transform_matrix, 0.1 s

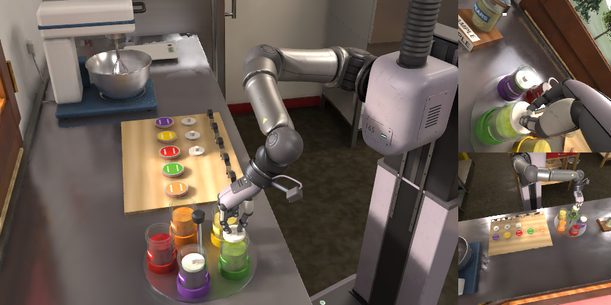R 566 56 989, 0 1 -100, 94 -34 0, 1, tips 13 31 104, 13 51 105, 6 38 53, -8 36 47. Base. Camera 964 690 1658, -44 -72 -55, -85 52 0
matrix: 0.338 0.941 0.002 0.566 0.941 -0.338 0.005 0.056 0.006 0.001 -1.000 0.989; gripper: 0.001; thumb: 0.013 0.031 0.104; index: 0.013 0.051 0.105; middle: 0.006 0.038 0.053; ring: -0.008 0.036 0.047
base: 0.000 0.000 0.000

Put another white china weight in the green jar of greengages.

matrix: 0.337 0.941 0.002 0.566 0.941 -0.337 0.005 0.056 0.006 0.000 -1.000 0.968; gripper: 0.000; thumb: 0.015 0.042 0.100; index: 0.014 0.040 0.102; ring: -0.008 0.036 0.046
